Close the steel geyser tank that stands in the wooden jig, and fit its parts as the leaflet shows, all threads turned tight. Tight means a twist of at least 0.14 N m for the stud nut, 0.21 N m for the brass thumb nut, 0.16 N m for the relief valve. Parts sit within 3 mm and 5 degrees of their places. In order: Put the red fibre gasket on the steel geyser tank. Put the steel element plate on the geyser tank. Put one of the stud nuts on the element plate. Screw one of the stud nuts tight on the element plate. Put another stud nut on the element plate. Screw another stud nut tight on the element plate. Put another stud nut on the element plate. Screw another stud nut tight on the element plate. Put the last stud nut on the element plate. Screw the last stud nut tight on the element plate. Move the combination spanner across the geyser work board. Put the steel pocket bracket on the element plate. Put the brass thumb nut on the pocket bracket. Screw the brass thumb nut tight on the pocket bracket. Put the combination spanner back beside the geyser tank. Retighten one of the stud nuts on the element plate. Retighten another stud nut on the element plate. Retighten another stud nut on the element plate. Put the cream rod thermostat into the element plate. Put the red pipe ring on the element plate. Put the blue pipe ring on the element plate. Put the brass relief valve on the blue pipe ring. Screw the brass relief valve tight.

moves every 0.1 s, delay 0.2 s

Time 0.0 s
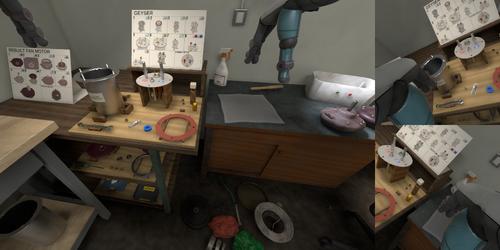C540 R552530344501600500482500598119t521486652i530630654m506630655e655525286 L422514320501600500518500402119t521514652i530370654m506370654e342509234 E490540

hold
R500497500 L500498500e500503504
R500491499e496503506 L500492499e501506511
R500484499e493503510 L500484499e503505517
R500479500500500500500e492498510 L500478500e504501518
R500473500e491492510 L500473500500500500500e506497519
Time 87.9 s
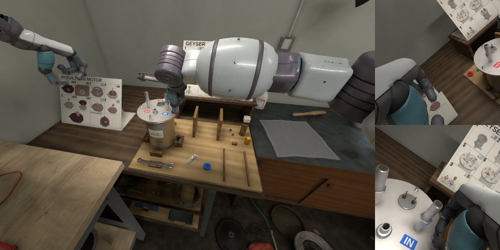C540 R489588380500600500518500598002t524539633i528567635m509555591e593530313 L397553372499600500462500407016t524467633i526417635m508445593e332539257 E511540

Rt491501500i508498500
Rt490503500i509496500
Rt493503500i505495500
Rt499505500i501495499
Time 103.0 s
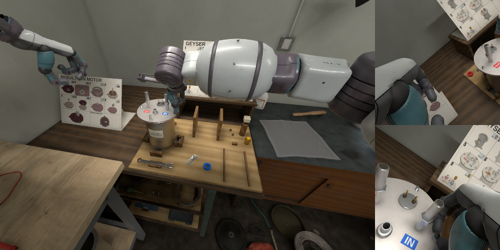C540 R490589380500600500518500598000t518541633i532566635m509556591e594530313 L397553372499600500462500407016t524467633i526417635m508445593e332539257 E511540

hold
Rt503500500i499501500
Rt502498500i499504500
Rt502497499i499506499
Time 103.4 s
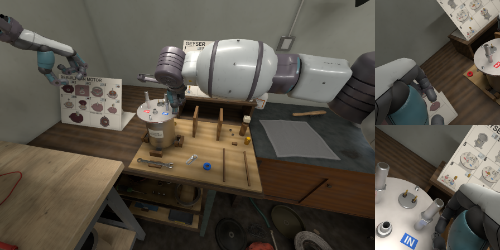C540 R490589380500600500518500598001t523540633i528567635m509556591e594530313 L397553372499600500462500407016t524467633i526417635m508445593e332539258 E511540

Rt500498499i501504499
Rt495499500i505501500
Rt491501500i509498500
Rt490503500i509496500
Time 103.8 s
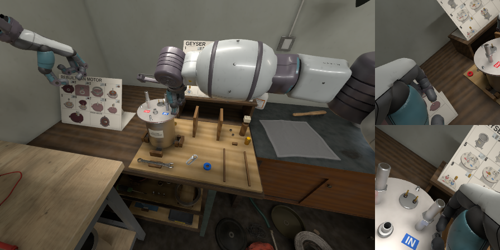C540 R489589380500600500518500598007t524537633i528572634m509556591e594530313 L397553372499600500462500407016t524467633i526417635m508445593e332539257 E511540

Rt494504500i505495500
Rt499506500i500494500
Rt503507499i496493498
Rt505507499i496493498
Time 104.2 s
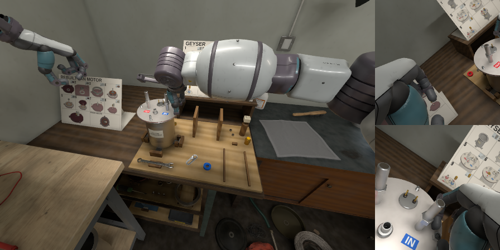C540 R489589380500600500518500598001t514540633i538567634m509556591e593530313 L397553372499600500462500407016t524467633i526417635m508445593e332539257 E511540

Rt505504499i497496498
Ri497497498
Rt506503498i496497497
Rt507503498i496497497
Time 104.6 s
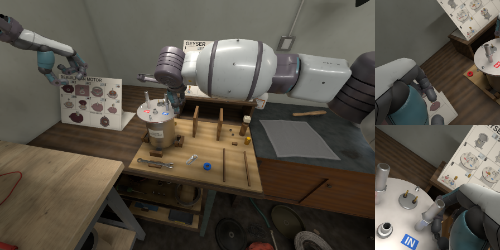C540 R489589380500600500518500598000t515543633i535564635m509556591e593530313 L397553372499600500462500407016t524467633i526417635m508445593e332539257 E511540

Rt508503498i496497497
Ri496497498
Rt507504498
Rt506505498
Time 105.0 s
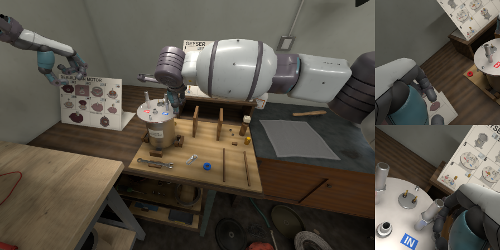C540 R490589380500600500518500598000t520540634i531566635m509556591e593530313 L397553372499600500462500407016t524467633i526417635m508445593e332539257 E511540

hold
Rt503498500i499502500
Rt503497499i499505499
Rt501497499i499505499
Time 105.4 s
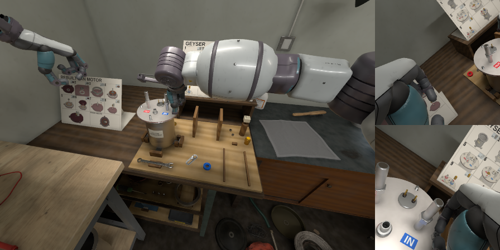C540 R490589380500600500518500598001t523540633i528567635m509556591e594530313 L397553372499600500462500407016t524467633i526417635m508445593e332539258 E511540

Rt497499500i503503500
Rt492500500i507500500
Rt489502500i509497500
Rt492504500i507496500
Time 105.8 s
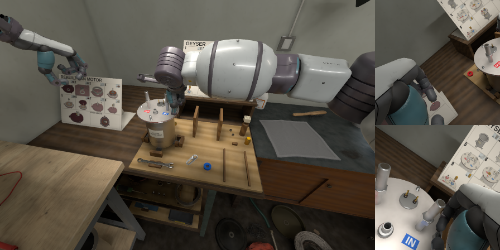C540 R489589380500600500518500598007t524537633i528572634m509556591e594530313 L397553372499600500462500407016t524467633i526417635m508445593e332539257 E511540

Rt497505500i502495500
Rt502507499i498494499
Rt505507499i496493498
Rt505505499i496495498
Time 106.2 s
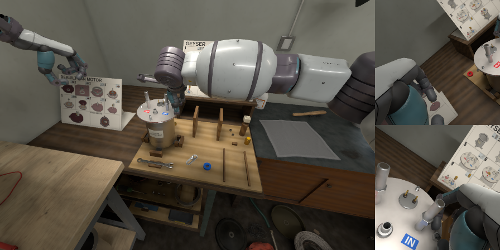C540 R489589380500600500518500598001t514540633i537567634m509556591e593530313 L397553372499600500462500407016t524467633i526417635m508445593e332539257 E511540

Rt505503499
Rt506503499
Ri497497498
Rt507503498i496497497
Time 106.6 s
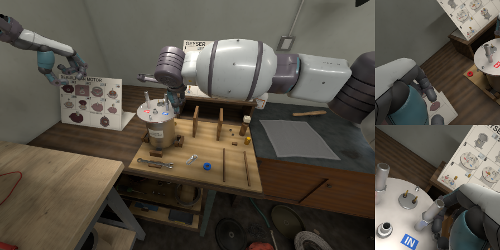C540 R489589380500600500518500598000t515543633i534565635m509556591e593530313 L397553372499600500462500407016t524467633i526417635m508445593e332539257 E511540

Rt508503498
Rt508504498i497496498
Rt508505498i498496498
hold
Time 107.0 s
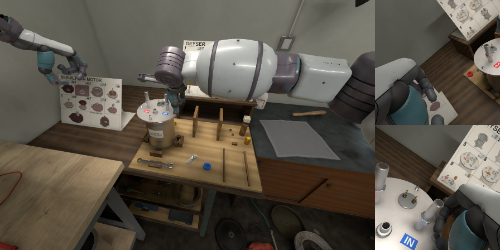C540 R490589380500600500518500598000t519540634i531566635m509556591e594530313 L397553372499600500462500407016t524467633i526417635m508445593e332539257 E511540

Rt503499499i499501500
Rt502498499i499504499
Rt501497500i499506500
Rt498498500i501504500
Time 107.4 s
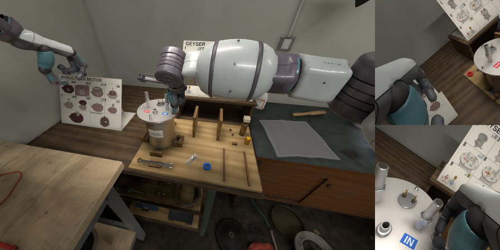C540 R490588380500600500518500598002t524539633i528567635m509556591e593530313 L397553372499600500462500407016t524467633i526417635m508445593e332539258 E511540

Rt494499500i506501500
Rt490501500i509497500
Rt490503500i508496500
Rt495504500i504495500
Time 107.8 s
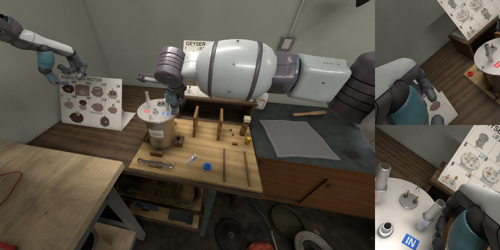C540 R489589380500600500518500598007t521537633i532572635m509556591e593530313 L397553372499600500462500407016t524467633i526417635m508445593e332539257 E511540

Rt500506500i499494499
Rt504507499i496493498
Rt505507499i496494498
Rt505504499
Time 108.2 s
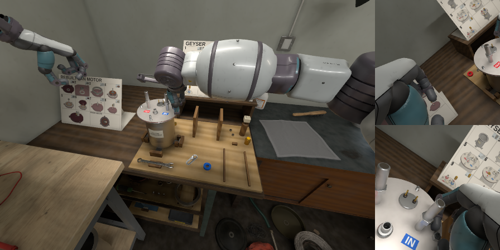C540 R489589380500600500518500598000t514541633i537566634m509556591e593530313 L397553372499600500462500407016t524467633i526417635m508445593e332539257 E511540

Rt506503499i497497498
Rt506503498i496497497
Rt507503498
Rt507503497i496497497
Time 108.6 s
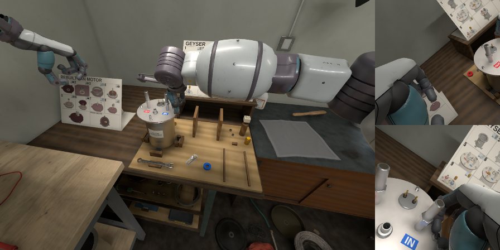C540 R489589380500600500518500598000t516542634i534565635m509556591e593530313 L397553372499600500462500407016t524467633i526417635m508445593e332539257 E511540

Rt508504498
Rt507505498i497497498
Rt507505497
hold
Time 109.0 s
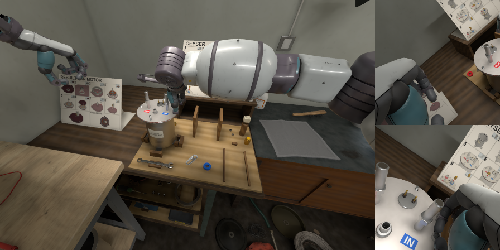C540 R490589380500600500518500598001t521540634i529567635m509556591e594530313 L397553372499600500462500407016t524467633i526417635m508445593e332539257 E511540

Rt502498500i499503500
Rt501497500i499506500
Rt499497500i500505500
Rt496499500i504502500
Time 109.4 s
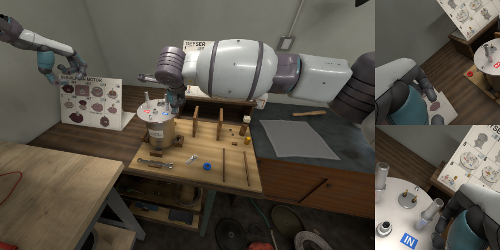C540 R489589380500600500518500598003t525539633i528568634m509556591e593530313 L397553372499600500462500407016t524467633i526417635m508445593e332539257 E511540

Rt491501500i508498500
Rt490503500i510496500
Rt493504500i506496500
Rt498505500i501495499
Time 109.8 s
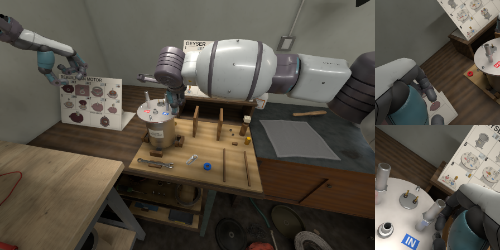C540 R489589380500600500518500598006t520537633i532571635m509556591e593530313 L397553372499600500462500407016t524467633i526417635m508445593e332539257 E511540

Rt503506499i497493498
Rt505507499i495493498
Rt505504499
hold
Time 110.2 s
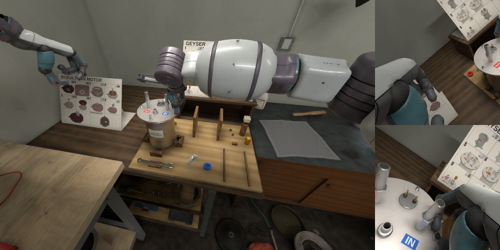C540 R489589380500600500518500598000t515543633i536564634m509556591e594530313 L397553372499600500462500407016t524467633i526417635m508445593e332539257 E511540

Rt506503499i497497498
Rt507503498
Rt507503498i496497498
Rt508503498i497498498
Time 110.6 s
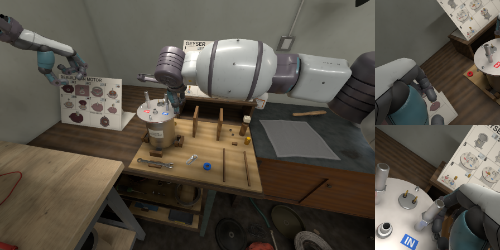C540 R490589380500600500518500598000t516543634i534565635m509556591e593530313 L397553372499600500462500407016t524467633i526417635m508445593e332539257 E511540

Rt509503498i497498498
hold
hold
Rt504499499i499503500
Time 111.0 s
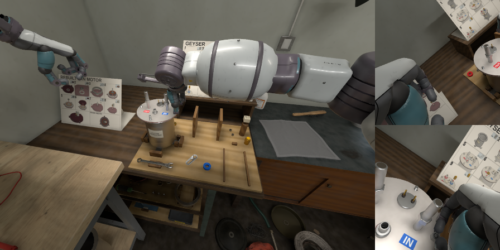C540 R490589380500600500518500598000t520540634i529566634m509556591e594530313 L397553372499600500462500407016t524467633i526417635m508445593e332539257 E511540

Rt504497499i499506500
Rt503497499
Rt498498500i502503501
Rt493500500i506500500
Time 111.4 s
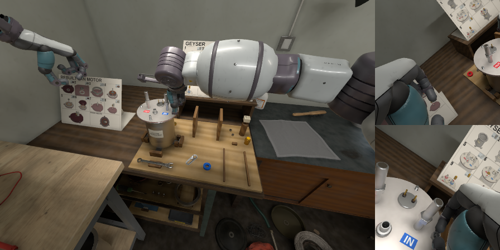C540 R490589380500600500518500598004t524538633i528569634m509556591e594530313 L397553372499600500462500407016t524467633i526417635m508445593e332539257 E511540

Rt490502500i509497500
Rt491503500i508496500
Rt496505500i503495500
Rt501506499i498494499
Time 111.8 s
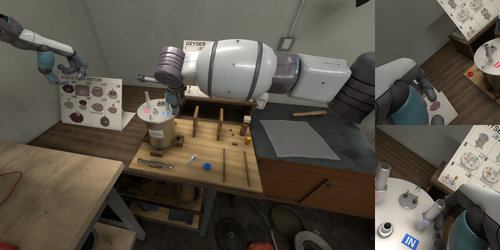C540 R489589380500600500518500598006t518537633i534571634m509556591e593530313 L397553372499600500462500407016t524467633i526417635m508445593e332539257 E511540

Rt505508499i496493498
Rt505505499i496494498
Rt505504499
Rt505504499i497497498
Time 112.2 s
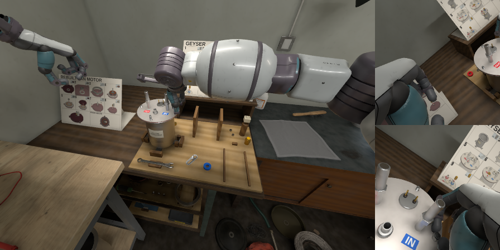C540 R489589380500600500518500598000t515543633i535564634m509556591e594530313 L397553372499600500462500407016t524467633i526417635m508445593e332539257 E511540

Rt506504498i497497497
Rt506504498i496497497
Rt507504497i496497497
Rt507504498i496497498
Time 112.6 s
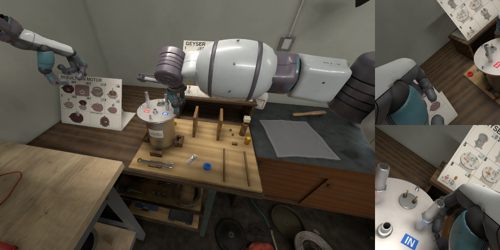C540 R490589380500600500518500598000t517541634i533565635m509556591e594530313 L397553372499600500462500407016t524467633i526417635m508445593e332539257 E511540

Rt507505497
Rt506505497
Rt504500499i500502500
Rt503498499i500504500
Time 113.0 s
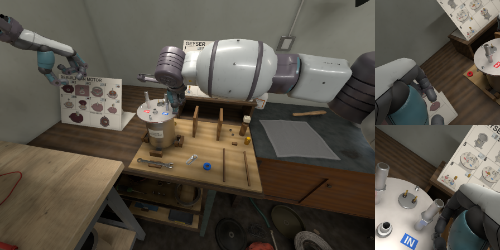C540 R490589380500600500518500598001t522539634i528566634m509556591e594530313 L397553372499600500462500407016t524467633i526417635m508445593e332539258 E511540

Rt502497499i499506500
Rt499498500i500504500
Rt494499500i504501500
Rt490501500i508498500
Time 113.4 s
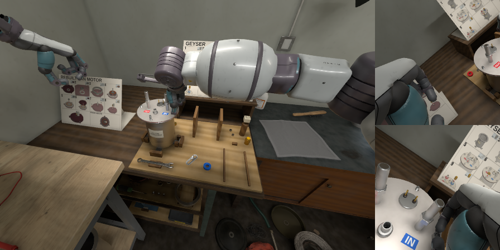C540 R489589380500600500518500598006t525537632i527571634m509556591e594530313 L397553372499600500462500407016t524467633i526417635m508445593e332539257 E511540

Rt490503500i509496500
Rt494504500i505496500
Rt500506500i501495499
Rt504507499i497493498
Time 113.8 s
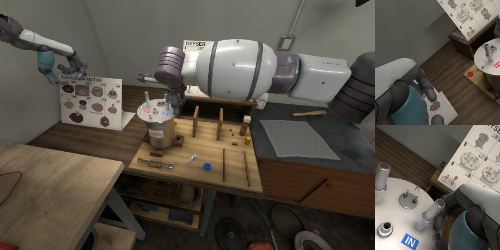C540 R489589380500600500518500598004t514538633i537569634m509556591e593530313 L397553372499600500462500407016t524467633i526417635m508445593e332539257 E511540

Rt505507499i496493498
Rt505504499
Ri496496498
Rt506503499i496497498
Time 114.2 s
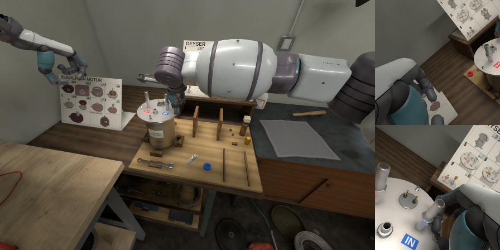C540 R489589380500600500518500598000t515543633i536564634m509556591e593530313 L397553372499600500462500407016t524467633i526417635m508445593e332539257 E511540

Rt506503498i496497497
Rt507504498i496497497
Rt507504497
Rt507505498i497497498
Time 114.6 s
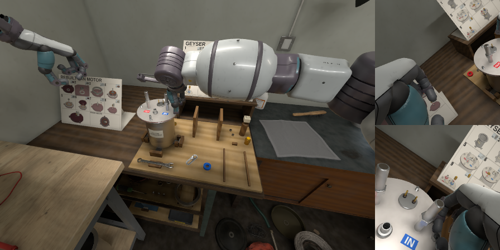C540 R490589380500600500518500598000t518541634i532566635m509556591e593530313 L397553372499600500462500407016t524467633i526417635m508445593e332539257 E511540

hold
Rt505505498
Rt502498499i499503500
Rt502497499i499506500
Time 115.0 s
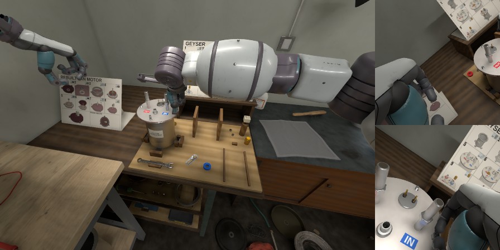C540 R490589380500600500518500598001t523540634i528566635m509556591e594530313 L397553372499600500462500407016t524467633i526417635m508445593e332539258 E511540

Ri500506500
Rt497499500i503503500
Rt492500500i507499500
Rt489502500i509496500
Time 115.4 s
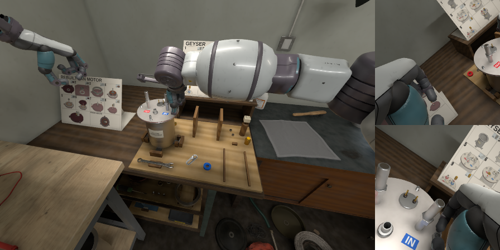C540 R489589380500600500518500598007t525537632i528572634m509556591e594530313 L397553372499600500462500407016t524467633i526417635m508445593e332539257 E511540

Rt492504500i507495500
Rt497505500i502495499
Rt503506500i498494499
Rt505507499i496493498
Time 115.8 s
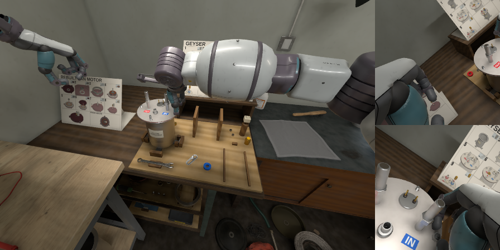C540 R489589380500600500518500598002t514540633i538568635m509556591e593530313 L397553372499600500462500407016t524467633i526417635m508445593e332539257 E511540

Rt505505499i496495498
Rt505504499
hold
Rt506503498i497496497
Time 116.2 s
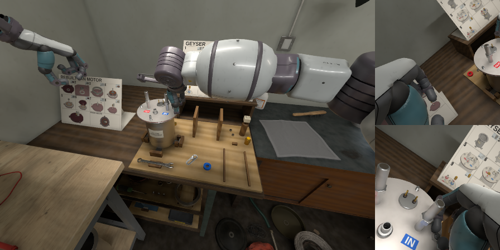C540 R489589380500600500518500598000t516543633i535565635m509556591e593530313 L397553372499600500462500407016t524467633i526417635m508445593e332539257 E511540

Rt507503498i496497497
Rt508503497i496497497
Ri496497497
Rt506505498
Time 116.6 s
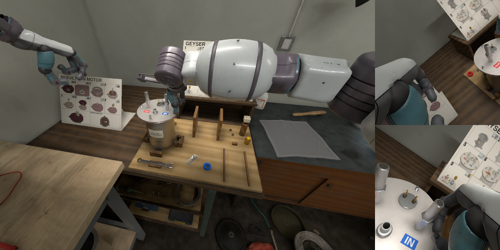C540 R490589380500600500518500598000t518541634i533566635m509556591e593530313 L397553372499600500462500407016t524467633i526417635m508445593e332539257 E511540

Rt505505498i499497498
Rt503500500i499502500
Rt502498499i499505500
Rt502497500i499506501
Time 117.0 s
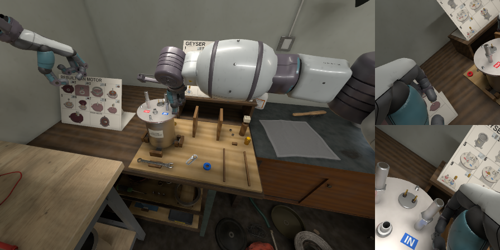C540 R490589380500600500518500598002t523539633i528567634m509556591e594530313 L397553372499600500462500407016t524467633i526417635m508445593e332539258 E511540

Rt499498500i502504500
Rt494499500i506500500
Rt490501500i509497500
Rt490503500i508496500
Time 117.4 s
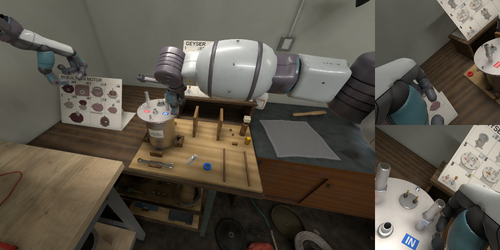C540 R489589380500600500518500598007t524537633i529572634m509556591e594530313 L397553372499600500462500407016t524467633i526417635m508445593e332539257 E511540

Rt495504500i504495499
Rt500506500i499494499
Rt504507499i496493498
Rt505507499i496494498
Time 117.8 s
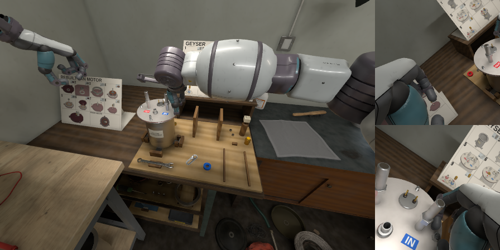C540 R489589380500600500518500598002t514539633i538568634m509556591e593530313 L397553372499600500462500407016t524467633i526417635m508445593e332539257 E511540

Rt505504499
hold
Rt506503498i496497497
Rt506503498
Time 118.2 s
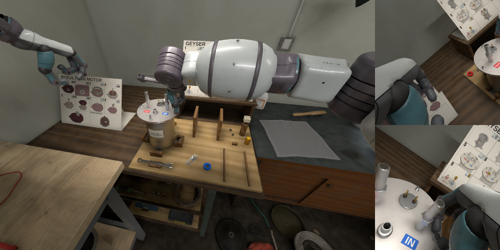C540 R489589380500600500518500598000t516543633i535564635m509556591e593530313 L397553372499600500462500407016t524467633i526417635m508445593e332539257 E511540

Rt507503498i495497498
Rt507504498
Rt507505498i497497498
Rt506505498
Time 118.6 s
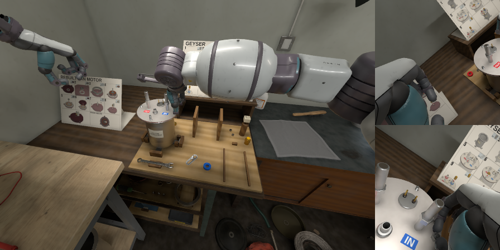C540 R490589380500600500518500598000t519541634i532566635m509556591e594530313 L397553372499600500462500407016t524467633i526417635m508445593e332539257 E511540

hold
Rt502498499i499503500
Rt502497499i499506500
Rt501497500i500506500
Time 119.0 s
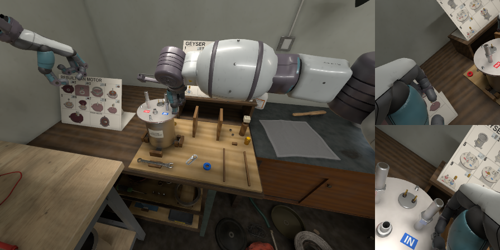C540 R490589380500600500518500598001t523540634i528567635m509556591e594530313 L397553372499600500462500407016t524467633i526417635m508445593e332539258 E511540

Rt496498500i504502500
Rt491500500i508498500
Rt489503500i509496500
Rt493504500i506496500
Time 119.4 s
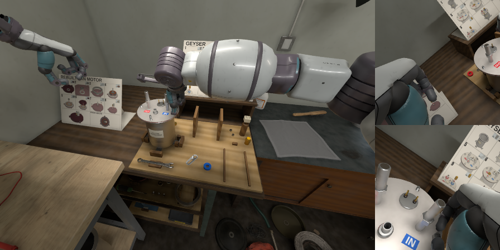C540 R489589380500600500518500598007t522537633i530572635m509556591e594530313 L397553372499600500462500407016t524467633i526417635m508445593e332539257 E511540

Rt498505500i501495499
Rt503507499i497493498
Rt505507499i495493498
Rt505504499
